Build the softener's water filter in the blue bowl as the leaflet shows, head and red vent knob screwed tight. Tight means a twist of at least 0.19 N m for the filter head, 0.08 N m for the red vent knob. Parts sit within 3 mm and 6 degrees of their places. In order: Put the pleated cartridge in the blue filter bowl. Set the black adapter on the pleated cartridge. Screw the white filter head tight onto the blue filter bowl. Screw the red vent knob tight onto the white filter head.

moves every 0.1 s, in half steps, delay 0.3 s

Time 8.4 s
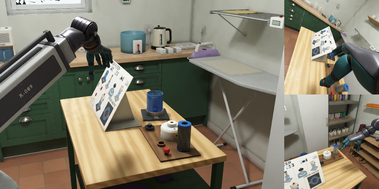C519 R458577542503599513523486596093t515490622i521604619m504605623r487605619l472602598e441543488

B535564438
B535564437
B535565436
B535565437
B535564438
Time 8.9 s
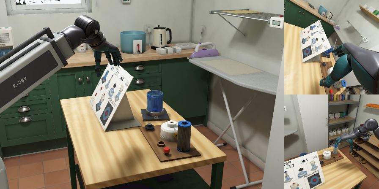C519 R466577552506599512543486589093t515490622i521604619m504605623r487605619l472602598e438543503

B533561440
B531558443
B530555446
B527551451
B524546456
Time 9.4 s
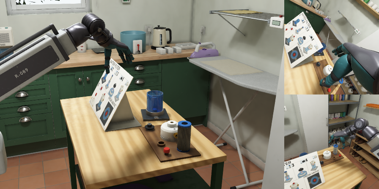C519 R477577562508599511562486578093t515490622i521604619m504605623r487605619l472602598e439543520

B521540461
B517533468
B513527474
B510520481
B506512489
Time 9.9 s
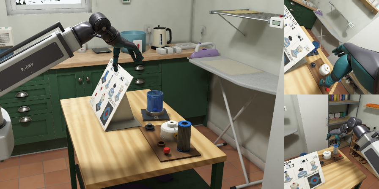C519 R486577567510599509574486566093t515490622i521604619m504605623r487605619l472602598e442543532

hold
hold
hold
hold
hold
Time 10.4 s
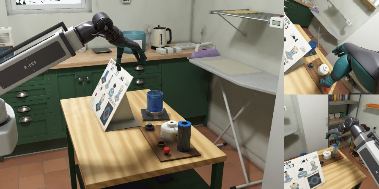C519 R489577568510599509577486563093t515490622i521604619m504605623r487605619l472602598e444543536

hold
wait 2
Ri499500500m500493501r500498501
Ri497500500m500469498r500479503l500492504
Ri495500500m501450485r500454495l502470507
Rm502447472r503437471l507443492
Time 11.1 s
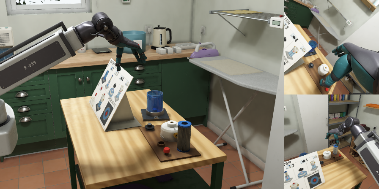C519 R489577568511599509577486563093t515490622i521604619m504605623r487605619l472602598e443543537

Rm502465472r504450458l509444472
Ri499500500r503475469l508467471
Rm501494492r501493483l504488479
Rm500497493
R503496501t500502500i500498501r500499496l502498494
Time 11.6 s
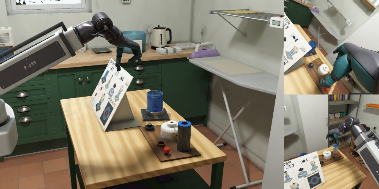C519 R489577568511599509577486563067t515490622i516603619m506541596r491535589l479539586e443543537

R504474498t500506500i499495502
R513460495497498499500t500509500i499492502
R548476480492492497500t500510500i500491502
R583508466489486494500t500510500i500490502
R599540457484482492500t500505500
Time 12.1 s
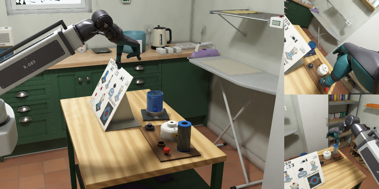C519 R489574567511599509576486563059t515494622i515600620m506537587r491531579l481532571e444541537

R599564457480478489500t500504500
R595576459479474485500t500499500i500497501r500500499
R592582460478474483500t500502500i500499500
R589588459477474481500
R585592460479472481500i500501500
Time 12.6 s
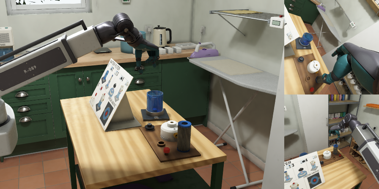C519 R511581558517599498565491576042t515505622i515589622m506537587r491531579l481532570e462542532

R580594463481474480500
R578596464483476481500
R569594467487480484500
R558586474490484487500
R540568481492490490500
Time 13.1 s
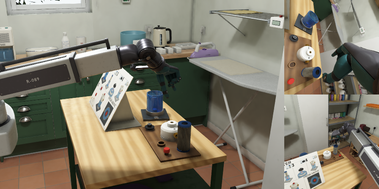C519 R534604547534593486544497590041t515506622i515588622m506537587r491531578l481532570e481560525

R524546490495494493500
R509524496
R504508498
hold
hold
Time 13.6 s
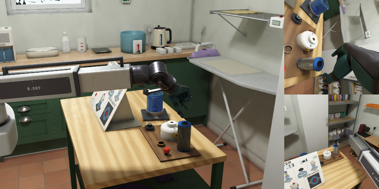C519 R546621542544588484533500594041t515506622i515588622m506537587r491531578l481532570e492577521

hold
R503516501
R503532501
R503546501
R503550501i500499500
R503544501t500503500i500495501
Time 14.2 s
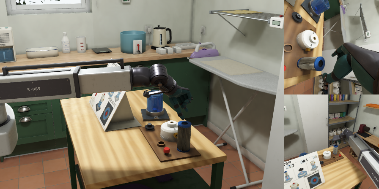C519 R546624542544588484533500594041t515506622i515588622m506537587r491531578l481532570e492579520

R500532500t500507500i500492501
R500518500t500510500i500491500
Rt500508500i500490500
Rt500501500i500502500
Ri500498500m500499498r500500498l501500499
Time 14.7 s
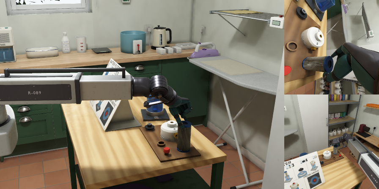C519 R546634542544588484533500594033t515511622i516582623m506537587r491531578l481532570e493588521

Rt501506499i501491500m500498496r500499496l502499496
Rt501509499i501487500m500498496
R502498499t500510499i500490500m500498496r500499496l502499496
R502484499t501514498i501486499m500498496r500499496l502500496
R501468502m501499496r500499496l501500496
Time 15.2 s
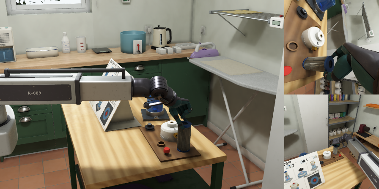C519 R546635542544588484533500594029t515513622i516579623m506535584r491531576l482531568e493589521

R499450503500496500500m501499496r500499496l501499496
R500434504500490500500t500515498i500488499m500499496r500499496l500499496
R496412512500484500500m500499496r500499496
R493400525500480500500m500499496r500499496l500500498
R488398544500476500500m500499496r500500496l501501498
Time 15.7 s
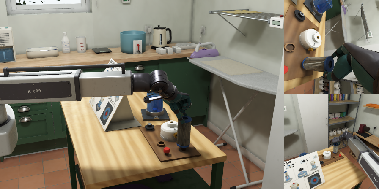C519 R546627542545588485532500595027t515513622i516577623m507533578r491529571l484530561e493583521

R483406559500472500500
R479420576500468500500m500500497r500500497l500501499
R476434588501468502500
R473450598501466502500m500501498r500500497
R471460603503464501500
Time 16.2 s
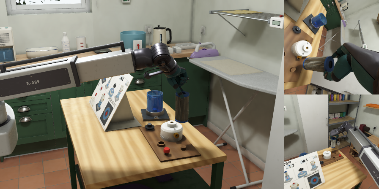C519 R543602553547588494511500599027t515513622i515578623m507532573r492528566l484531557e495563524

R470474605502464499500
R471482607500464500500
R471488609501464502500
R470494610501464502500
R469500608503464501500
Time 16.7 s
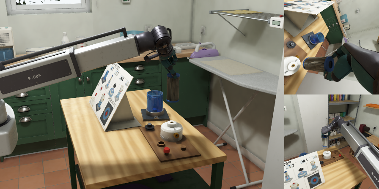C519 R535591579547588509480501598027t515513622i515578623m507533570r492528565l483531556e496551540

R469504608503466501500
R471510607500470500500
R471514607500472500500
R471516603503476501500
R472520596503480501500
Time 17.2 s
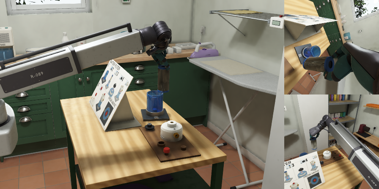C519 R526590609541588523451500587027t515513622i515578623m507533570r492528565l483531556e500550563

R478524574500486500500
R487522547500490500500
R495512519
hold
hold
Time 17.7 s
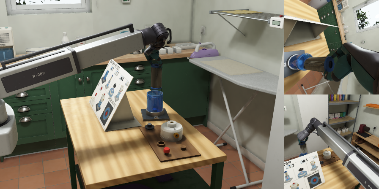C519 R519596633536589529436501577027t515513622i515578623m507533570r492528565l483531556e500554586

hold
R502500499
hold
hold
hold
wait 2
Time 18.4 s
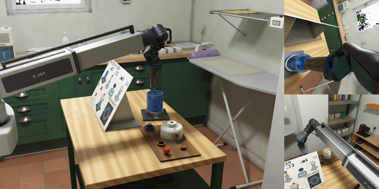C519 R519597635535588530435500576027t515513622i515578623m507533570r492528565l483531556e500556588

R500498496
hold
hold
hold
R498522501
R498548501
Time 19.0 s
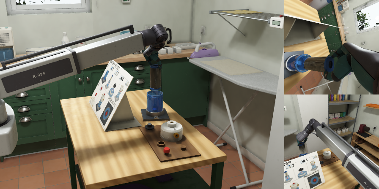C519 R519597634535588530435500576027t515513622i515578623m507533570r492528565l483531556e500555588

R499568503
R498574501497500499500
R498580501
R499578498
R501566497
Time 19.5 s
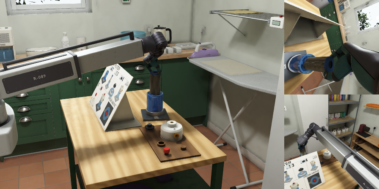C519 R518607635535588530435500576027t515513622i515578623m507533570r492528565l483531556e500563588

R501548497
R501526497
hold
hold
hold
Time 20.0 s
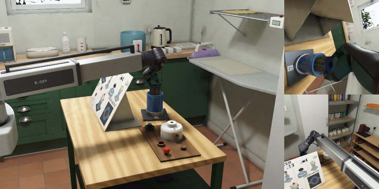C519 R518624635536589529435501576027t515513622i515578623m507533570r492528565l483531556e499579589

hold
R502502499
R503506501
R503508501
R502510499
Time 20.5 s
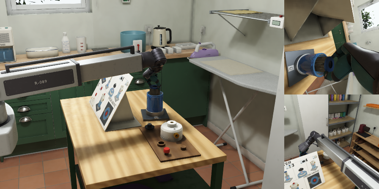C519 R518625635536589529435501576027t515513622i515578623m507533570r492528565l483531556e499580589

R501510497
R501510497
R500510500
R500510500
R502510499
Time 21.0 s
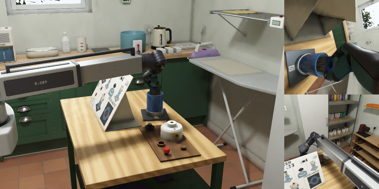C519 R518627635536589529435501576027t515513622i515578623m507533570r492528565l483531556e499582589

R501510497
R501508497
R499508498
R500506500
R500504500
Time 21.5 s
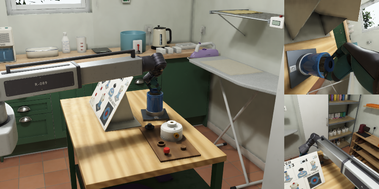C519 R518630635536589529435501576027t515513622i515578623m507533570r492528565l483531556e499584589

hold
R502500499
hold
R502500499
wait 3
R502500499500498500500t501512498i501490499
Rt501504500i501496500r500500499
R502500499500498500500t500499500i500501500r500499500
